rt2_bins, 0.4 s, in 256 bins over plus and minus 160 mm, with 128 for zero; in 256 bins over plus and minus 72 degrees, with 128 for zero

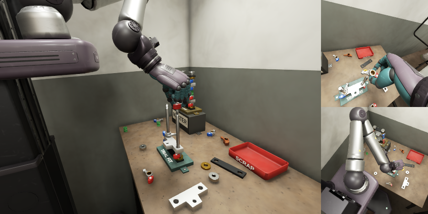R 372 -118 240, 20 22 -96, 72 -70 -1, 8, tips 15 30 124, 15 61 125, 7 45 63, -10 42 56, -22 42 51. Base. Camera 165 -512 372, 33 89 -30, 93 -36 -6

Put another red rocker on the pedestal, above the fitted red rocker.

0 128 133 113 129 128 128 255 128 128 128 128 128 128 128 128 128 128 128 128 128 128 128 128 128 128
